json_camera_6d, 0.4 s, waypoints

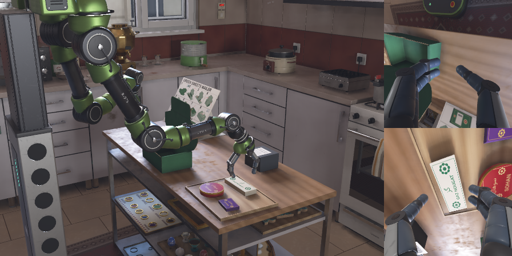R 212 183 1817, 0 95 31, -96 9 -28, 78, tips 0 -48 146, 12 47 147, -12 47 147. L -278 -29 2240, 20 98 -1, -48 11 87, 30, tips 0 25 145, 12 -23 146, -12 -23 146. Base. Camera 1631, 0 -95 -32
{"right": {"position": [0.212, 0.183, 1.817], "rotation": [0.295, 0.297, -0.908, -0.956, 0.094, -0.279], "gripper": 0.078, "thumb": [0.000, -0.048, 0.146], "index": [0.012, 0.047, 0.147], "middle": [-0.012, 0.047, 0.147]}, "left": {"position": [-0.278, -0.029, 2.240], "rotation": [-0.856, 0.171, -0.488, -0.476, 0.111, 0.873], "gripper": 0.030, "thumb": [0.000, 0.025, 0.145], "index": [0.012, -0.023, 0.146], "middle": [-0.012, -0.023, 0.146]}, "base": [0.000, 0.000, 0.000]}

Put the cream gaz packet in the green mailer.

{"right": {"position": [0.206, 0.197, 1.824], "rotation": [0.300, 0.294, -0.907, -0.954, 0.099, -0.283], "gripper": 0.077, "thumb": [0.000, -0.047, 0.146], "index": [0.012, 0.047, 0.147], "middle": [-0.012, 0.046, 0.147]}, "left": {"position": [-0.278, -0.029, 2.240], "rotation": [-0.856, 0.171, -0.488, -0.476, 0.111, 0.873], "gripper": 0.031, "thumb": [0.000, 0.024, 0.145], "index": [0.012, -0.023, 0.146], "middle": [-0.012, -0.022, 0.146]}, "base": [0.000, 0.000, 0.000]}
